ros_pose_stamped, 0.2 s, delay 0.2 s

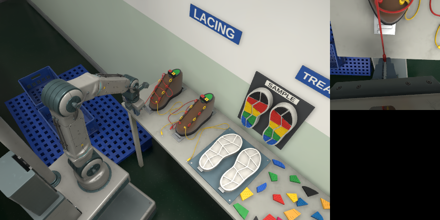R 409 14 50, 6 -2 -100, -8 -100 2, 6. Camera -97 -545 1034, 49 36 -79, 59 -80 0
pose: {position: {x: 0.4088, y: 0.0140, z: 0.0497}, orientation: {x: 0.999, y: -0.042, z: 0.032, w: 0.009}}
gripper: {position: 0.0063}

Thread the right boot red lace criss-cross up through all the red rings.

pose: {position: {x: 0.4192, y: 0.0118, z: 0.0174}, orientation: {x: 0.994, y: -0.105, z: 0.001, w: 0.004}}
gripper: {position: 0.0000}
